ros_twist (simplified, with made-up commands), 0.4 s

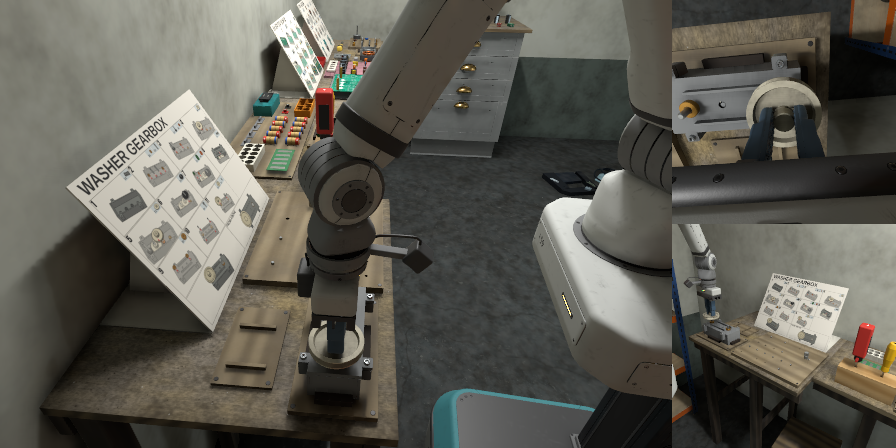R 484 232 100, 0 0 -100, -8 100 0, 19. Base. Camera 429 581 517, 13 -81 -57, -99 -17 1

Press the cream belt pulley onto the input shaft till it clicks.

twist: {linear: {x: 0.000, y: 0.000, z: -0.032}, angular: {x: 0.00, y: 0.00, z: 0.00}}
gripper: {position: 0.009}
cmd_vel: {linear: {x: 0.000, y: 0.000}, angular: {z: 0.000}}
